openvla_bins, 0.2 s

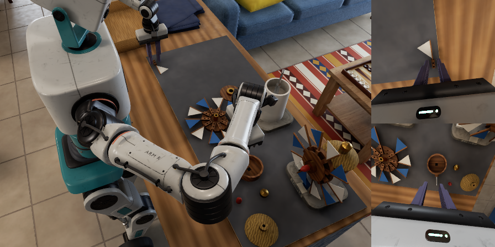R 161 90 924, 0 61 79, 38 73 -56, 38. L -143 -295 1368, 0 60 80, -92 31 -23, 26. Base. Camera 1770, -1 -61 -79

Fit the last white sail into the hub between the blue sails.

128 128 128 128 128 128 76 128 132 134 126 129 129 52 128 128 128
